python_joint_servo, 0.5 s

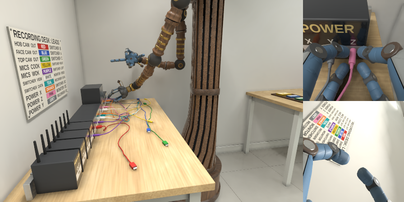R joints -59 -12 51 112 99 -70 -68, 522 35 415, 14 99 7, 13 -9 99, 26, tips 0 -23 163, 146 0 158, 0 23 163, -145 0 159. L joints -30 28 -38 35 -59 -63 -111, 736 -85 44, 88 28 -39, 48 -59 65, 29, tips 0 23 179, 24 0 179, 0 -25 178, -24 0 179. Torso joints 600. Base. Camera 116 1526 436, 13 -96 -25, -99 -13 -3
right.servo_j([-1.034, -0.205, 0.893, 1.953, 1.720, -1.229, -1.193])
right.gripper.move(0.026)
right.move_thumb(0.000, -0.023, 0.163)
right.move_index(0.146, 0.000, 0.158)
right.move_middle(0.000, 0.023, 0.163)
right.move_ring(-0.145, 0.000, 0.159)
left.servo_j([-0.520, 0.493, -0.659, 0.607, -1.022, -1.106, -1.937])
left.gripper.move(0.029)
left.move_thumb(0.000, 0.023, 0.179)
left.move_index(0.024, 0.000, 0.179)
left.move_middle(0.000, -0.025, 0.178)
left.move_ring(-0.024, 0.000, 0.179)
torso.move(0.600)
base.move(0.000, 0.000, 0.000)

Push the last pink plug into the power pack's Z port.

right.servo_j([-1.034, -0.204, 0.894, 1.952, 1.721, -1.230, -1.193])
right.move_index(0.145, 0.000, 0.158)
right.move_middle(0.000, 0.023, 0.162)
right.move_ring(-0.146, 0.000, 0.158)
left.servo_j([-0.488, 0.427, -0.662, 0.756, -1.029, -1.158, -2.017])
left.move_index(0.023, 0.000, 0.179)
left.move_middle(-0.001, -0.025, 0.180)
left.move_ring(-0.023, 0.000, 0.179)
